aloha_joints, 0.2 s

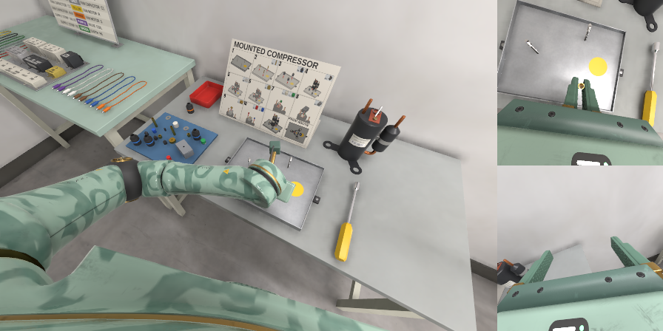R joints -40 52 44 127 24 -46 -109, 420 -571 291, 88 -40 -28, -43 -90 -6, 110. L joints 51 20 -79 116 54 -110 -75, 424 8 110, 52 -14 -85, -25 -97 0, 9. Torso joints 339. Base. Head 14 55. Camera 135 17 604, 55 14 -82, 24 -97 0
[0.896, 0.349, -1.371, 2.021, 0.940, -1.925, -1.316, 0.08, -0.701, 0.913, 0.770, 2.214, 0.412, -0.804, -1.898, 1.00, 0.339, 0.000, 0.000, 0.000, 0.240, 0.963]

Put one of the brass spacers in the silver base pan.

[0.890, 0.349, -1.379, 2.012, 0.921, -1.906, -1.322, 0.00, -0.701, 0.913, 0.770, 2.214, 0.412, -0.804, -1.898, 1.00, 0.339, 0.000, 0.000, 0.000, 0.240, 0.963]
